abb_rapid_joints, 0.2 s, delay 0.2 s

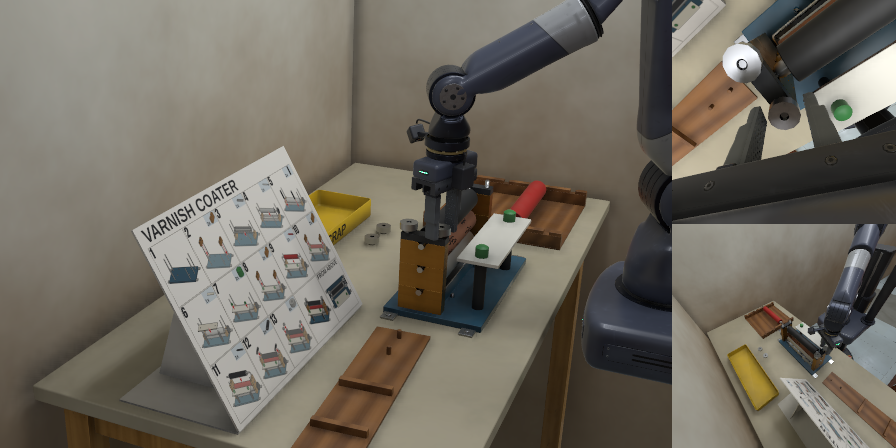R joints -23 21 100 0 59 -138, 406 148 159, 0 0 -100, -32 -95 0, 40. Torso joints 475. Base. Camera 14 1480 705, 37 -85 -37, -92 -40 2
MoveAbsJ [-23.0,20.6,99.8,0.1,59.3,-138.1], vmax, fine, tool0;
g_MoveTo 39.9;
Set_torso [475.4];
Set_base [0.0,0.0,0.0];

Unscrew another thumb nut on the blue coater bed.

MoveAbsJ [-22.9,20.5,99.9,0.4,59.3,-82.3], vmax, fine, tool0;
Set_base [-0.1,0.2,0.0];
